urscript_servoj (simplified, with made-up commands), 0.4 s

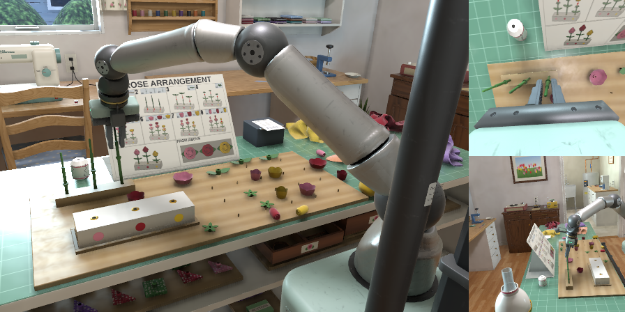R joints -37 46 2 59 -12 64 43, 615 404 157, 26 0 -97, 0 -100 0, 17. Torso joints 441. Camera -359 564 526, 82 -43 -39, -45 -89 3
servoj([-0.6471, 0.8017, 0.0332, 1.0290, -0.2058, 1.1161, 0.7428])
rq_move(215)
set_torso([0.441])

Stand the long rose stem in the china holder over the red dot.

servoj([-0.6471, 0.8009, 0.0331, 1.0306, -0.2058, 1.1155, 0.7429])
rq_move(229)
